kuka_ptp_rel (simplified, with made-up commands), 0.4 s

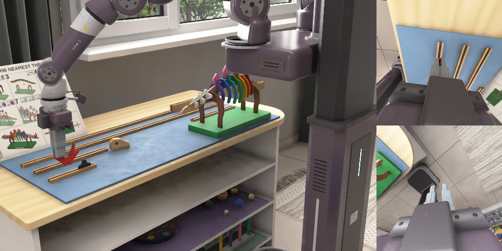R joints 71 -10 52 109 0 29 -43, 145 -438 1009, 0 0 -100, -47 -88 0, 16. L joints 52 68 23 47 0 41 34, 377 598 823, 1 1 -100, 100 -7 1, 5. Torso joints 779. Base. Camera -696 1192 1280, 66 -68 -31, -72 -69 -2

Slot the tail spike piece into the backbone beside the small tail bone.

R: PTP_REL {A1 -0.03, A2 -0.11, A3 -0.01, A4 0.10, A5 -0.02, A6 0.00, A7 0.05}
L: PTP_REL {A1 -7.23, A2 -23.73, A3 13.21, A4 22.56, A5 -0.18, A6 -12.07, A7 -10.62}
L: GRIP(0.0)
